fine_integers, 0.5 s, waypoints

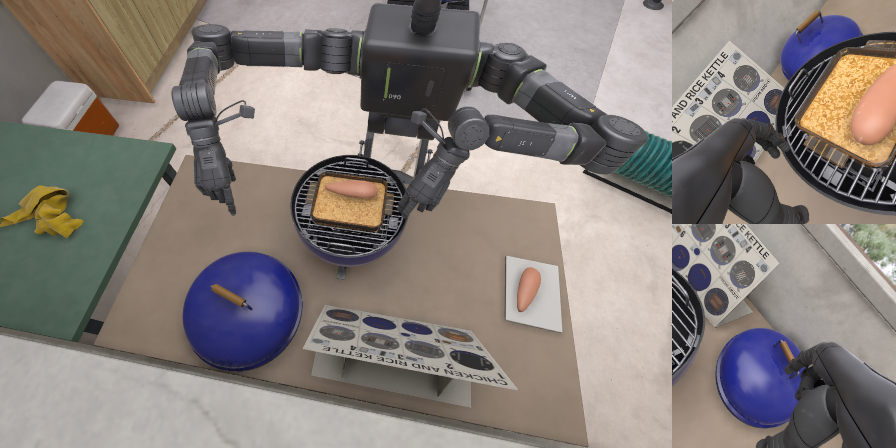R 491 -394 302, 0 0 -100, 94 34 0, 57, tips 15 -2 124, 15 96 126, 7 44 74, -10 40 66, -22 39 59. L 400 47 259, -15 -3 -99, -88 46 12, 65, tips 15 -7 124, 24 -87 126, 7 -87 125, -10 -40 66, -22 -39 59. Base. Camera 858 -40 973, -44 -12 -89, -20 98 -3
49098,-39354,30235,-18040,-25694,-14,5720,1480,-241,12449,1496,9567,12586,662,4392,7385,-961,3995,6579,-2153,3938,5944,40026,4745,25935,15587,-25641,-760,6538,1513,-681,12444,2420,-8722,12551,655,-8716,12506,-979,-4023,6611,-2155,-3901,5940,0,0,0

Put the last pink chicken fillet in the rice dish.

49096,-39323,30290,-18046,-25698,-5,5712,1468,-153,12451,1502,9510,12584,663,4373,7339,-965,3993,6563,-2131,3927,5903,42740,16832,24638,10293,-28694,-758,6567,1526,-649,12444,2417,-8742,12550,652,-8736,12508,-985,-4030,6570,-2134,-3901,5942,-4,13,0
